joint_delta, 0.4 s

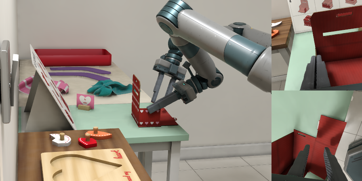R joints 99 40 -99 105 -77 58 -71, 623 -90 53, 10 45 -89, -72 -58 -38, 38. L joints 115 -5 -126 119 70 -102 158, 586 73 68, 70 52 -48, 60 -80 0, 2. Torso joints 525. Base. Camera -67 1556 538, 42 -87 -24, -90 -44 3

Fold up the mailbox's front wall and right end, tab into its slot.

R489636469733162407684500 L498476513506524487525498 T501
